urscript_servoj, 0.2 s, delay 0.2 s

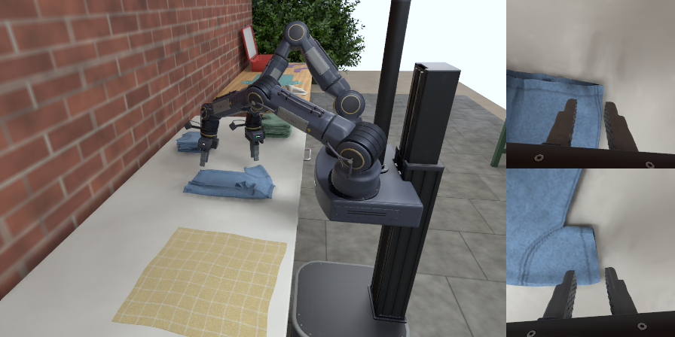R joints -2 39 2 110 -31 37 1, 433 -172 858, -2 5 -100, 46 -88 -5, 32. L joints -29 79 -1 44 -28 57 41, 638 -102 858, 24 0 -97, -1 -100 0, 30. Torso joints 530. Base. Camera 212 1088 1457, 16 -88 -46, -99 -17 -3
servoj([-0.0269, 0.6864, 0.0274, 1.9124, -0.5416, 0.6495, 0.0210]) # right
rq_move(181) # right
servoj([-0.4997, 1.3861, -0.0111, 0.7643, -0.4939, 0.9941, 0.7207]) # left
rq_move(184) # left
set_torso([0.530])
set_base([0.000, 0.000, 0.0000])

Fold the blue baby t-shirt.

servoj([-0.0210, 0.7478, 0.0175, 1.8971, -0.5553, 0.6181, 0.0167]) # right
servoj([-0.5207, 1.4713, -0.0372, 0.6728, -0.5055, 1.0260, 0.7467]) # left
